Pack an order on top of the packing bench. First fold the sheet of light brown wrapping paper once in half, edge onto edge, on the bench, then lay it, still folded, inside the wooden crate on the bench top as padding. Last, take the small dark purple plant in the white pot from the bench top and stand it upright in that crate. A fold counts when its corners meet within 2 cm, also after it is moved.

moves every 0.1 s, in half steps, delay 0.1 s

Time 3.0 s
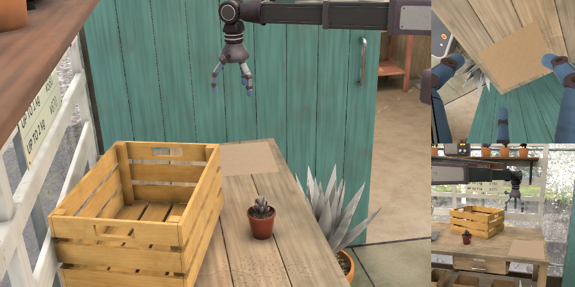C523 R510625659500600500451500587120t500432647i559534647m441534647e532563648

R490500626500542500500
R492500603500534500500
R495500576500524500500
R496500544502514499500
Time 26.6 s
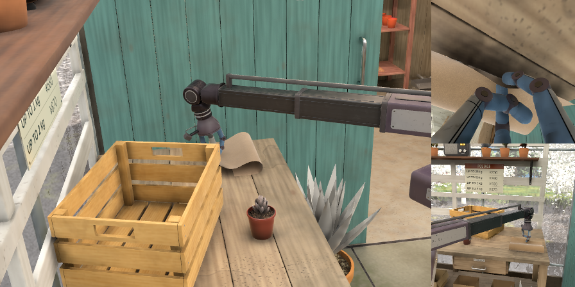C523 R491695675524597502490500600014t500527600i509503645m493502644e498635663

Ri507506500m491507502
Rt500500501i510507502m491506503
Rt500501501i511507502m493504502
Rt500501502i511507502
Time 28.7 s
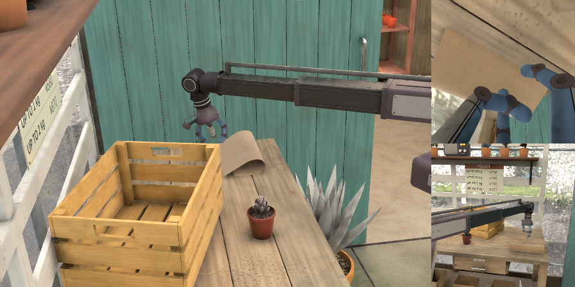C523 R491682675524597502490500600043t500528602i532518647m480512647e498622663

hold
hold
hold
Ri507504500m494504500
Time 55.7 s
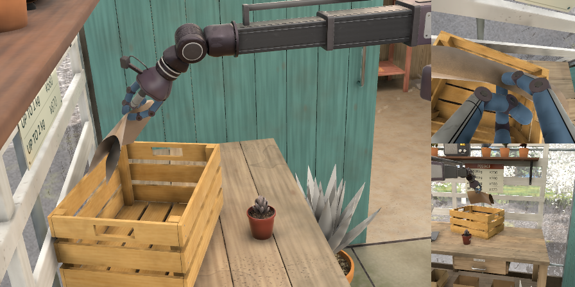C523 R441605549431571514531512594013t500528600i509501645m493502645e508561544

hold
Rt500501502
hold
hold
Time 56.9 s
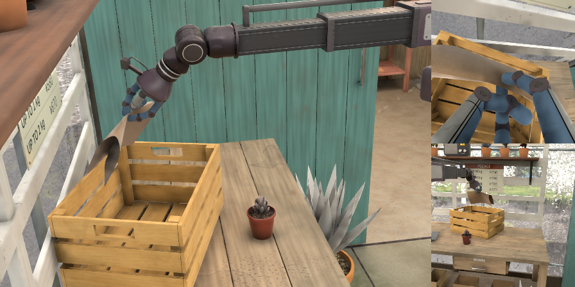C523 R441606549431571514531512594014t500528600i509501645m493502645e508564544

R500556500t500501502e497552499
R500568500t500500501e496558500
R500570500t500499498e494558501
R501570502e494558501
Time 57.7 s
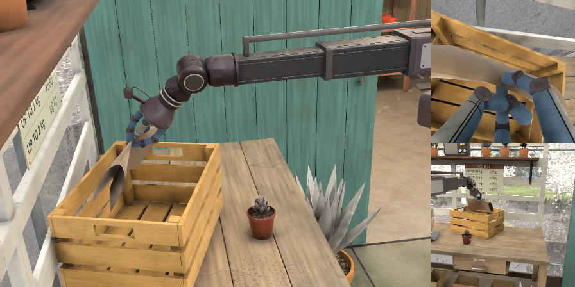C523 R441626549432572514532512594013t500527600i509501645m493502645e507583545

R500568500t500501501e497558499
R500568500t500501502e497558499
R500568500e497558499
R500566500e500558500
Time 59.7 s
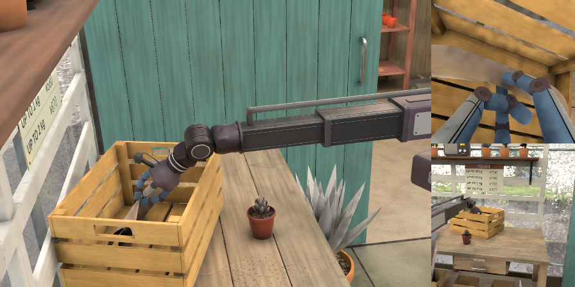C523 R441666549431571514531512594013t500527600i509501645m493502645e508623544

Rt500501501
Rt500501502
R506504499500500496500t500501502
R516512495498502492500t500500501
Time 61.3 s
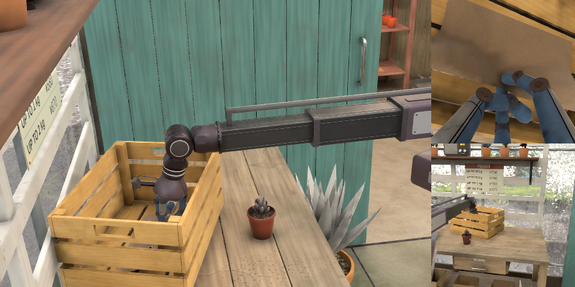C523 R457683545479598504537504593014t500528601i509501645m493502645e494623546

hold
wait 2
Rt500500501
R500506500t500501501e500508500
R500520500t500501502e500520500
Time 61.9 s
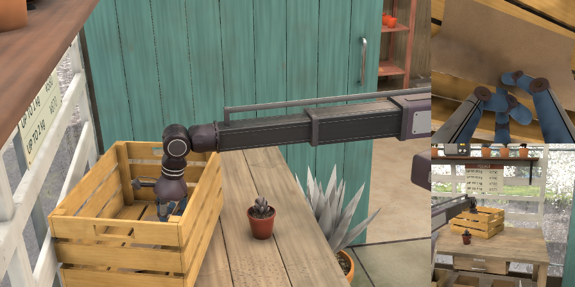C523 R457683545480598504537504593014t500528601i509501645m493502645e494623546

R500536500e500536500
R500544500e500544500
R500536500t500499498e500538500
hold
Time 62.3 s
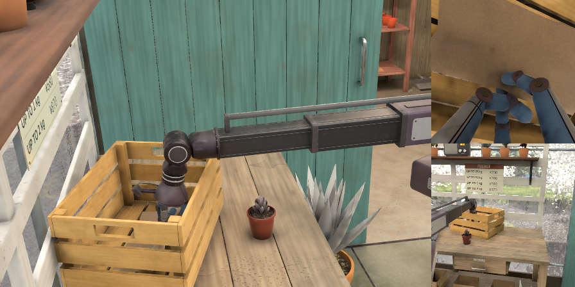C523 R457689545480598504537504593014t500528601i509501645m492502645e494629546

hold
R500500500
hold
Rt500501501
hold
Rt500501502i503506502m496505502
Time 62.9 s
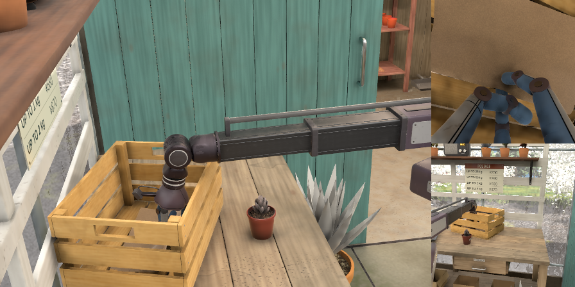C523 R457690545480598504537504593014t500528601i509501645m492502645e494629546

Ri505507500m494506500
Ri506506500m494506500
Rt500499498i507505499m493504499
Ri509505501m491505501
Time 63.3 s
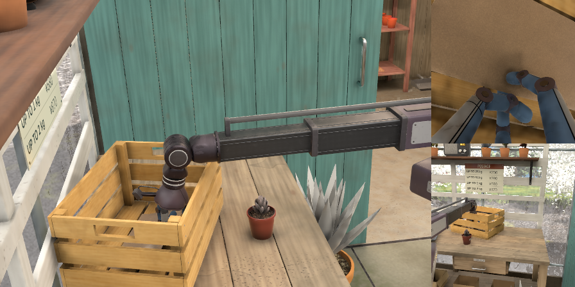C523 R457690545480598504537504593025t500528602i514508645m486508645e494629546

Ri510506501m490506501
Ri511507501m489506501
Ri511507501m489506501
Rt500500501i509506501m489507501
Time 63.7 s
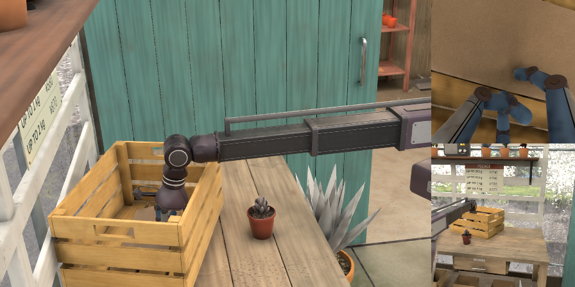C523 R457690545480598504537504593043t500528600i526515646m474515646e494629546

Rm489507500
Rt500501502m490506500
hold
Ri501500500
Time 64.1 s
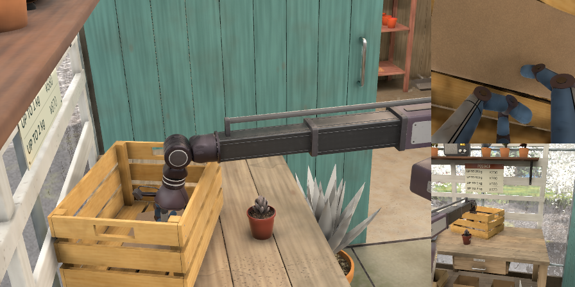C523 R457690545480598504537504593057t500528602i532519647m462522647e494629546

hold
hold
hold
hold
R500498500
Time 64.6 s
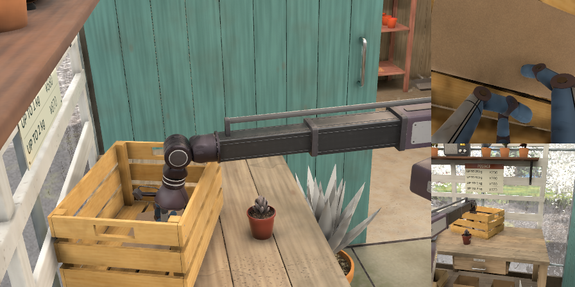C523 R457690545480598504537504593058t500529602i532519647m461523647e494629546

R500490500e500492500
R500480500e500480500
R500464500e500466500
R501452502e500454500
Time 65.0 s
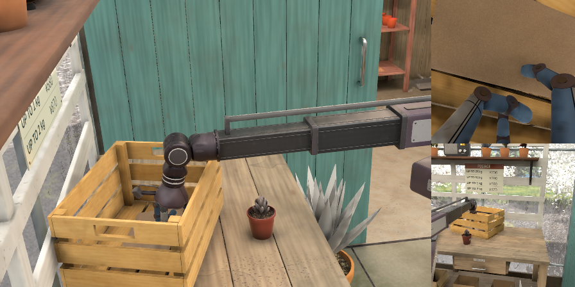C523 R457686545480598504537504593058t500529602i532519647m461523647e494627546

R501438502e503446501
R501428502e506442499
R500426500e506442499
R500430500e503442498
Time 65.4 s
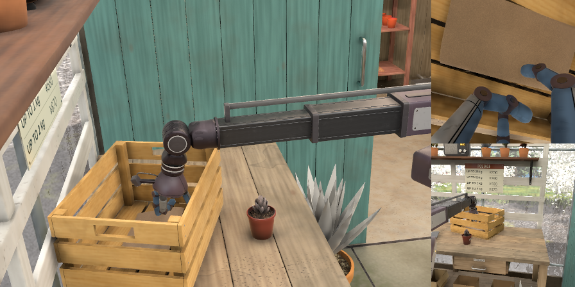C523 R457678545479598504537504593058t500529602i532519647m461523647e495617546

R500428500e502442499
R500430500e500442500
R500430500e500442500
R500428500e502442499
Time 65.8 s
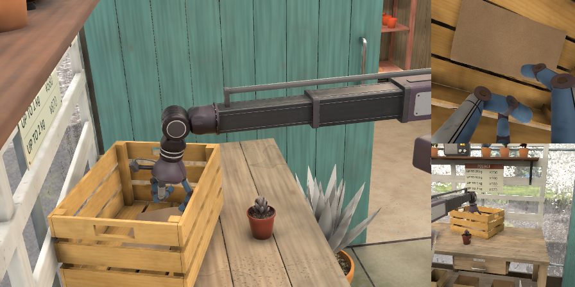C523 R457668545479598504537504593058t500529602i532519647m461523647e495607546

R500428500e502442499
R500430500e502442499
R500428500e502442499
R500430500e500442500
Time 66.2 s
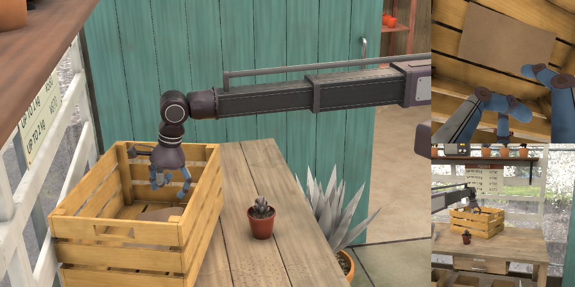C523 R457658545479598504537504593058t500529602i532519647m461523647e495597546

R500428500e502442499
R501430502e500442500
R501428502e502442499
R501430502e500442500
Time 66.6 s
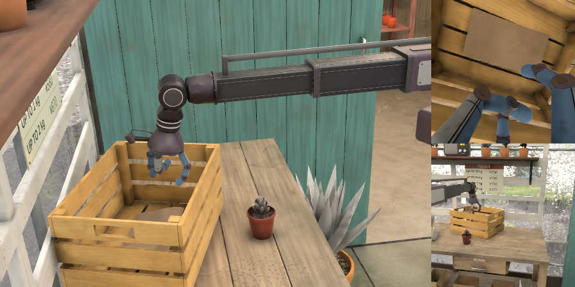C523 R457648545479598504537504593058t500529602i532519647m461523647e495587546

R500434500e498442501
R500442500e494442501
R500454500e496454500
R500472500e497472499
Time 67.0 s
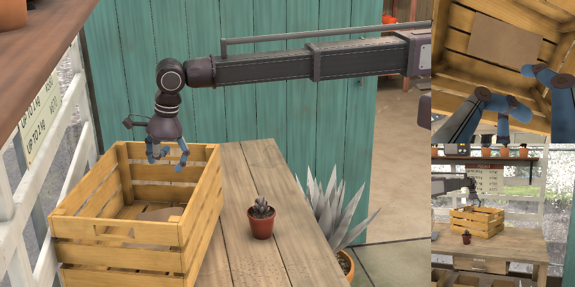C523 R457638545480598504537504593058t500529602i532519647m461523647e494578546

hold
hold
hold
R511500503t500489518i492495500m515491500
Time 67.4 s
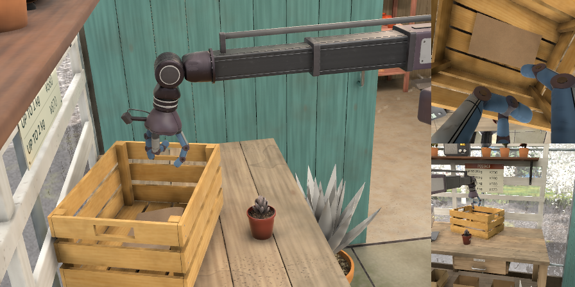C523 R457637545480598504537503593058t500529602i532519647m461523647e494576546

R524500504499498498500t500455540i497498500m510494500
R547500509500496496500t500436540i503502500m502499500
R570502511500494493500t500445523i511506500m491505500
R598502515499494491500t500465507i514508500m486508500
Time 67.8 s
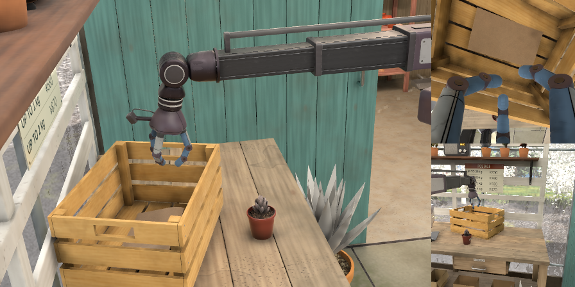C523 R465637547482598504535503594062t500465646i535520647m465520647e499576547

R619504519498492489500t500476501i516509500m485509500
R633504522497490488500t500477500i516509500m484509500
R636502523499490487500t500483499i512507499m488507499
R637502522499490487500
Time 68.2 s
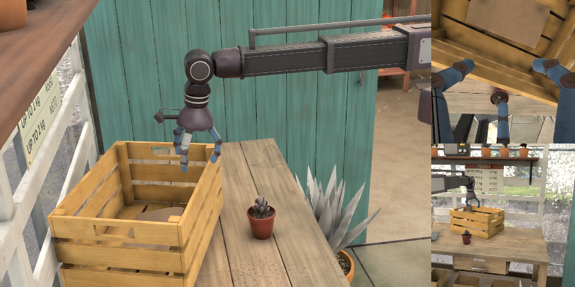C523 R483637550488599502530502595103t500440647i551529647m449530647e516576551

R636502520499490487500
R636502520499490487500t500499500
R633500522499490487500i501501500
R620500521498490489500
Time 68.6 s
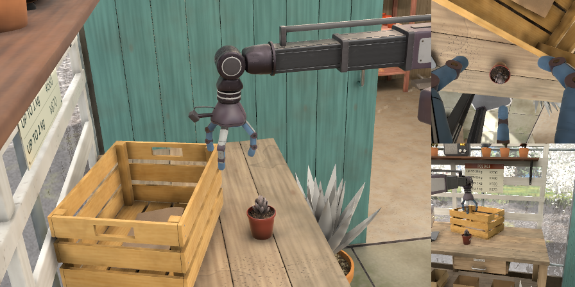C523 R506638553495600501525500597110t500437646i554531646m446531646e534576555

R604500517499492491500
R576500513499494494500
R552500508500496496500
R526500505
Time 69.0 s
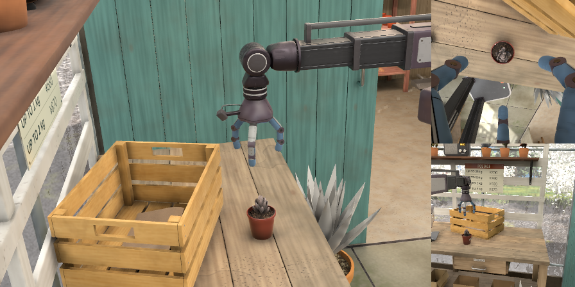C523 R521638556499600500521500598110t500437646i555532646m446531646e547576558

hold
hold
hold
R500502500
R500508500e497508499
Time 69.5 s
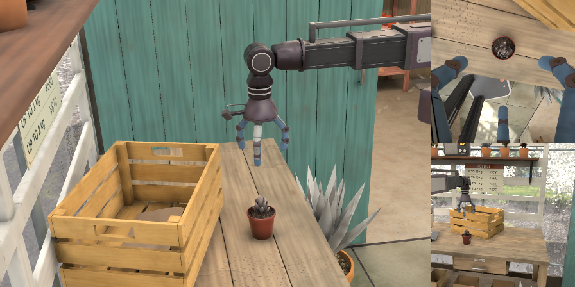C523 R522638556499600500521500598110t500437646i555532646m446531646e548576558

R500522500e497522499
R500540500e497538499
R500558500e497552499
R500570500e497558499
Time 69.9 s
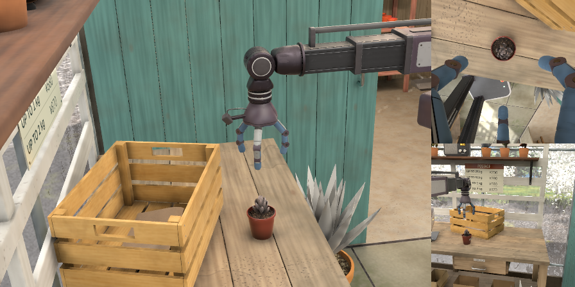C523 R522643556499600500521500598110t500437646i555532646m446531646e548581558

R500572500e497560499
R500570500e497558499
R500572500e497558499
R500570500e497558499
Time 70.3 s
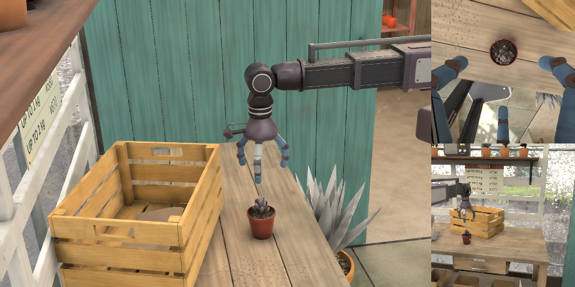C523 R522654556499600500521500598110t500437646i555532646m446531646e548592558

R500570500e497558499
R500568500e497558499
R500560500e497558499
R500546500e497546499
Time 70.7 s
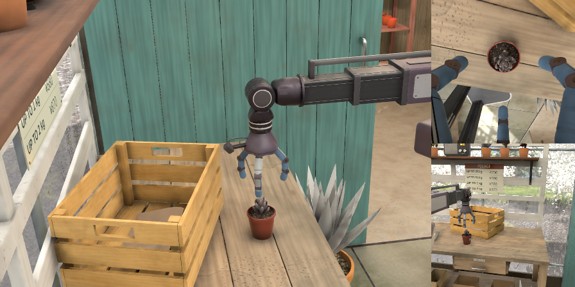C523 R522663556499600500521500598110t500437646i555532646m446531646e548602558

hold
hold
hold
hold
R500506500e498506501
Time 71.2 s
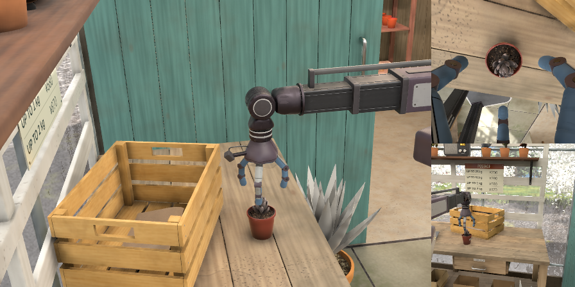C523 R522666556499600500521500598110t500437646i555532646m446531646e548605558

R501520502e498520501
R501540502e498538501
R500558500e498552501
R500572500e497558499
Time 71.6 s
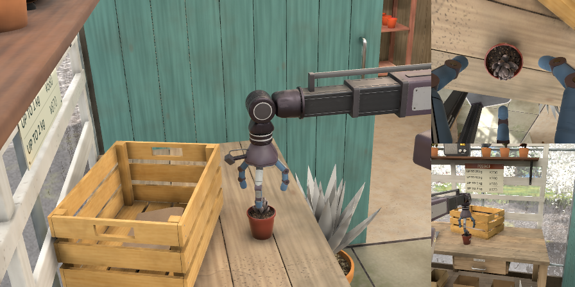C523 R522673556499600500521500598110t500437646i555532646m446531646e548610558

R500574500e497560499
R500572500e497558499
R500572500e497558499
R500566500e497558499
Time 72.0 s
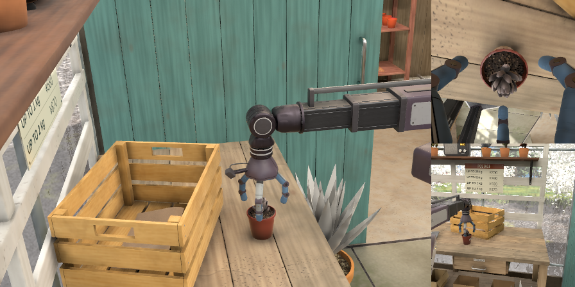C523 R522683556499600500521500598110t500437646i555532646m446531646e548620558

R500552500e497552499
hold
hold
hold
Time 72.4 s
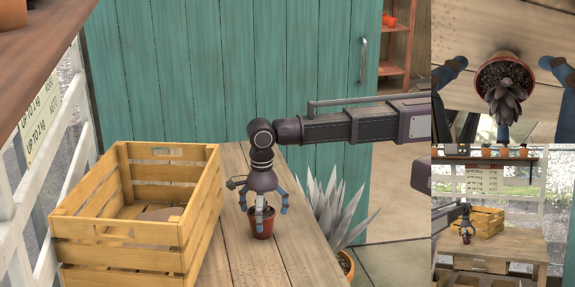C523 R522688556499600500521500598110t500437646i555532646m446531646e548627558

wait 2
Rt500502500i498499500m502499500
Rt500507500i493496500m506496500
Rt500512500i489493500m511494500
Ri489493500m511494500
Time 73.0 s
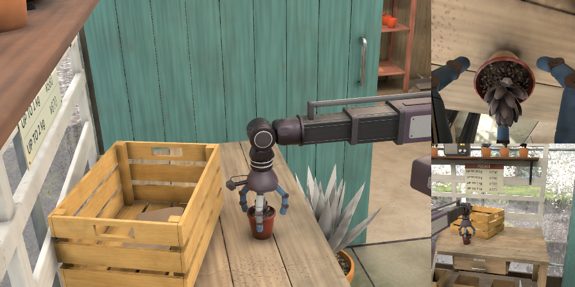C523 R522688556499600500521500598097t500444646i548528646m451528646e548626558

Rt500506500i489494500m511494500
Rt500504500i489494500m511494500
Rt500504500i493496500m510494500
Rt500507500i502501500m505497500
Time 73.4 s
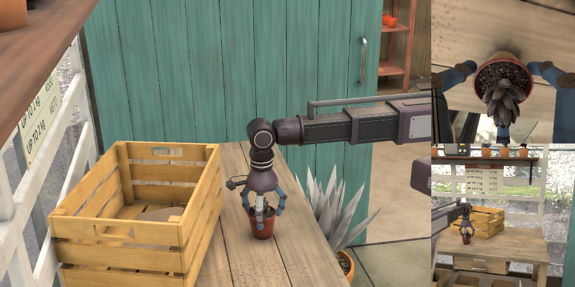C523 R522688556499600500521500598075t500451646i538522647m463521647e548626558

Rt500511500m499501500
Rt500501500i498500500m501500500
Rt500501500i492496500m507496499
Rt500501500i489494499m511493498
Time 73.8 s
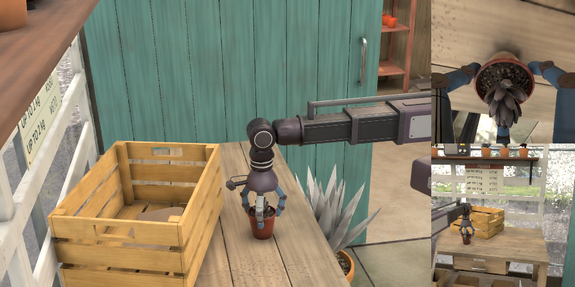C523 R522688556499600500521500598073t500456647i540523647m463521647e548626558

Rt500503499m509495498
Rt500504499m508497498
Ri492497499m508498499
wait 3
R500494500
R500484500e497484499
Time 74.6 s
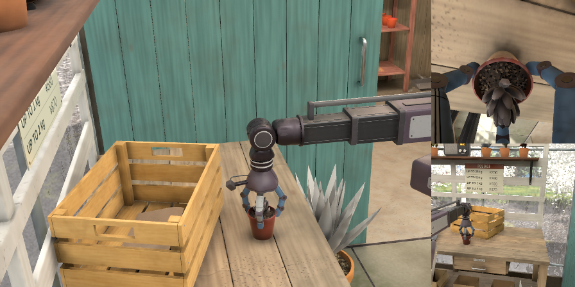C523 R522688556499600500521500598071t500456646i539521647m463520647e548626558

R500472500e497472499
R502460499e498460501
R503446501e498452501
R501436502e498446501
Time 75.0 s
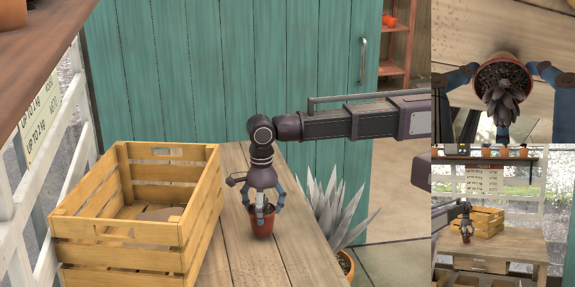C523 R522683556499600500521500598071t500456646i539521647m463520647e548621558

R501426502e497442499
R500426500e497442499
R500428500e497442499
R500426500e497442499
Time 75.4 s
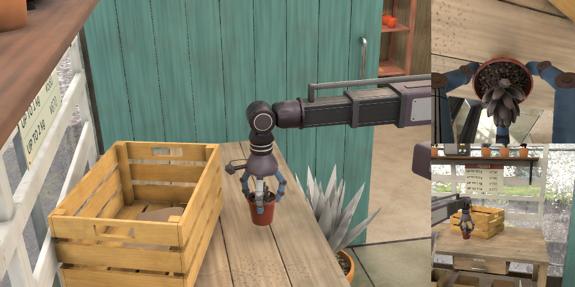C523 R522674556499600500521500598071t500456646i539521647m463520647e548611558

R500426500e497442499
R500428500e497442499
R500428500e497442499
R500428500e497442499
